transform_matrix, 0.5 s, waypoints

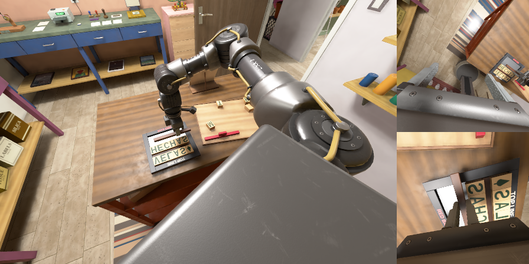R 486 -275 922, 0 0 -100, -93 36 0, 16. L 584 238 1314, 1 0 -100, 0 -100 0, 110. Base. Head -43 53. Camera 88 -51 1491, 45 -41 -79, -68 -73 -1
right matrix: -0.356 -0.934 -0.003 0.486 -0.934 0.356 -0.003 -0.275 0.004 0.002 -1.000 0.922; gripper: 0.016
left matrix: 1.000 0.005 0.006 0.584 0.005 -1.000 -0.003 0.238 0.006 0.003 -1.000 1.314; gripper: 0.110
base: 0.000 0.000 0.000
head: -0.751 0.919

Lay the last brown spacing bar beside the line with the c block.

right matrix: -0.346 -0.938 0.001 0.502 -0.938 0.346 0.000 -0.253 0.000 -0.001 -1.000 0.918; gripper: 0.009
left matrix: 1.000 0.005 0.006 0.583 0.005 -1.000 -0.004 0.238 0.006 0.004 -1.000 1.314
